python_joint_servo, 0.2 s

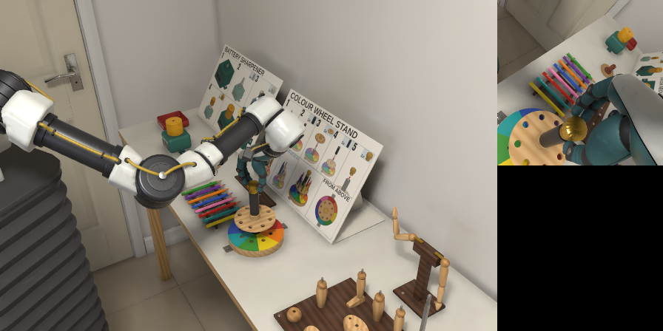R joints 25 52 73 85 -98 -80, 422 -484 986, 1 1 -100, 29 96 1, 32, tips 15 24 124, 23 70 125, 7 71 125, -10 40 66, -21 39 59. Torso joints 451. Base. Camera -478 -1055 1746, 70 45 -55, 52 -86 -5
arm.servo_j([0.429, 0.908, 1.268, 1.489, -1.718, -1.392])
arm.gripper.move(0.032)
arm.move_thumb(0.015, 0.024, 0.124)
arm.move_index(0.023, 0.070, 0.125)
arm.move_middle(0.007, 0.071, 0.125)
arm.move_ring(-0.010, 0.040, 0.066)
arm.move_little(-0.021, 0.039, 0.059)
torso.move(0.451)
base.move(0.000, 0.000, 0.000)

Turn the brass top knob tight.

arm.servo_j([0.479, 0.879, 1.224, 1.445, -1.796, -1.464])
arm.gripper.move(0.028)
arm.move_thumb(0.015, 0.028, 0.123)
arm.move_index(0.023, 0.069, 0.125)
arm.move_middle(0.006, 0.069, 0.125)
